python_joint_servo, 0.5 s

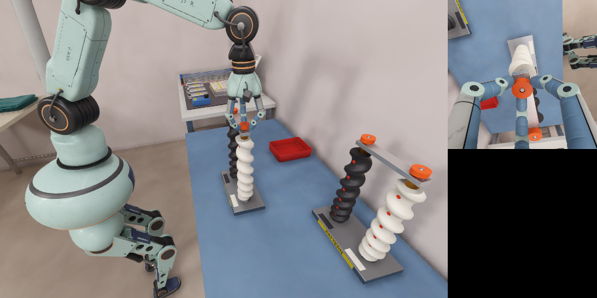R joints 40 23 85 5 66 -160, 402 -338 341, -1 0 -100, -47 88 0, 28, tips 0 -23 147, 18 11 147, -20 10 147. Torso joints 269. Base. Camera 78 -774 619, 41 72 -56, 84 -53 -7
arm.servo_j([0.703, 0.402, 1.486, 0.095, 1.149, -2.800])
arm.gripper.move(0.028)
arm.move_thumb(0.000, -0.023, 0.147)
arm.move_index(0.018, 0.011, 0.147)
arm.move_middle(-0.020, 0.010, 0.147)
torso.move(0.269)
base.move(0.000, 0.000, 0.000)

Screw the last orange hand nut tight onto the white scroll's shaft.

arm.servo_j([0.702, 0.398, 1.492, 0.093, 1.142, -1.965])
arm.gripper.move(0.011)
arm.move_thumb(0.000, -0.014, 0.144)
arm.move_index(0.010, 0.006, 0.142)
arm.move_middle(-0.013, 0.007, 0.143)
